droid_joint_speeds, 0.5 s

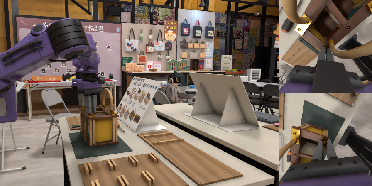R joints 122 44 66 121 -43 -94 -18, 407 -129 157, 0 0 -100, -90 -44 0, 15. L joints 138 22 49 113 -31 -72 23, 422 69 154, 0 0 -100, -87 -49 0, 8. Torso joints 684. Base. Camera 143 -1082 363, 46 88 -14, 89 -46 0

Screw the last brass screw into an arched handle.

[0.00, 0.00, 0.00, 0.00, 0.00, 0.00, 0.00, 0.84, -0.13, 0.10, 0.12, 0.00, -0.09, -0.13, -0.62, 1.00, 0.000, 0.000, 0.000, 0.000]
